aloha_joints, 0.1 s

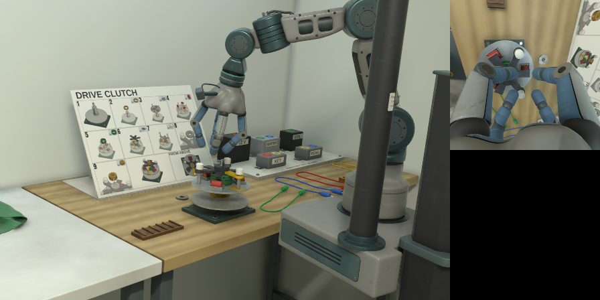R joints 51 -107 11 101 10 56 79, 426 191 992, 19 10 -98, 84 -54 11, 43, tips 0 -31 158, 30 0 158, 0 31 158, -31 0 158. Torso joints 564. Base. Camera -763 976 1315, 80 -55 -23, -55 -83 7
[0.890, -1.872, 0.199, 1.770, 0.183, 0.980, 1.380, 0.27, 0.000, -0.031, 0.158, 0.030, 0.000, 0.158, 0.000, 0.031, 0.158, -0.031, 0.000, 0.158, 0.564, 0.000, 0.000, 0.000]

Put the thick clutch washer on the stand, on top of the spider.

[0.832, -1.710, 0.388, 1.609, 0.134, 0.963, 1.322, 0.27, 0.000, -0.032, 0.158, 0.031, 0.000, 0.158, 0.000, 0.032, 0.158, -0.032, 0.000, 0.158, 0.564, 0.000, 0.000, 0.000]
